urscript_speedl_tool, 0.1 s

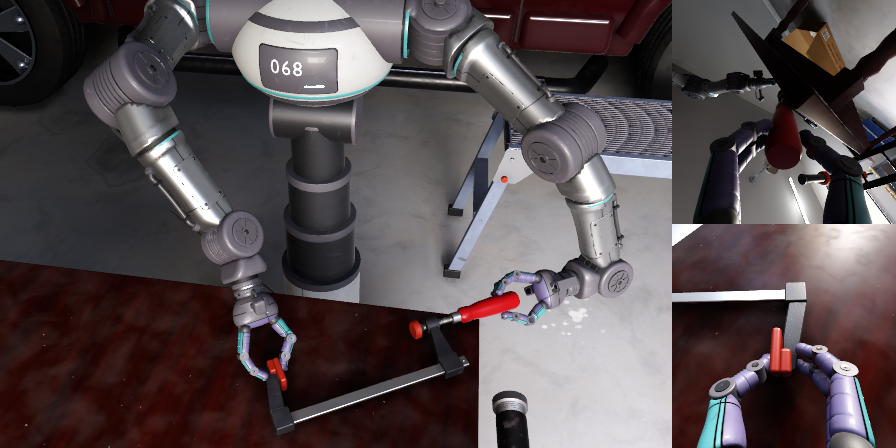R -85 648 536, 30 73 -62, -90 0 -44, 15, tips 0 -13 95, 8 15 96, -8 12 96. L 231 654 655, -93 0 -36, 28 64 -72, 21, tips 0 17 96, 8 -15 97, -8 -16 97. Camera 1438, 0 62 79, 100 1 0

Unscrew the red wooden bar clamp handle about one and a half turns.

speedl(in_tool([0.000, 0.000, 0.000, 0.00, 0.00, 0.00]), a=5) # right
rq_move(255) # right
set_thumb([0.000, 0.000, 0.000]) # right
set_index([0.000, 0.000, 0.000]) # right
set_middle([0.000, 0.000, 0.000]) # right
speedl(in_tool([0.000, 0.000, 0.000, 0.00, 0.00, 0.00]), a=5) # left
rq_move(183) # left
set_thumb([0.000, 0.020, 0.001]) # left
set_index([0.000, -0.017, 0.001]) # left
set_middle([0.000, -0.013, 0.000]) # left
